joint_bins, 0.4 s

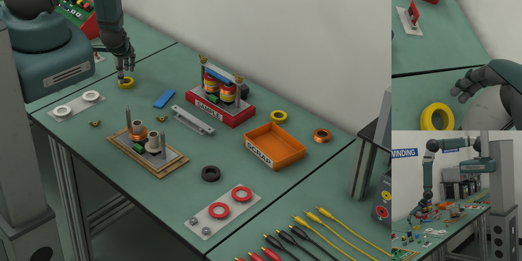R joints -37 81 93 -31 0, 475 330 46, 0 0 -100, 80 60 0, 59, tips 16 10 125, 24 84 125, 6 84 125. Torso joints 903. Base. Camera -419 -1095 1136, 50 60 -62, 76 -65 -1

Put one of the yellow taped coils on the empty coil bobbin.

128 145 111 128 128 158 128 128 128 128 128 128 128 128 128 128 128 128 128
